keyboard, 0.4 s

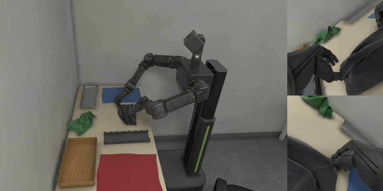R -135 1056 1530, 1 99 -13, -100 0 -9, 0, tips 12 39 105, 19 44 106, 2 41 105, -11 38 102, -23 40 92. L -35 1000 1310, -7 98 17, 100 5 7, 26, tips 13 -20 104, 18 -59 105, 3 -58 105, -10 -59 102, -23 -60 92. Base. Camera 1069, 4 52 85, 100 -7 0

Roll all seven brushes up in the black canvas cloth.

L> a10 r5 l6
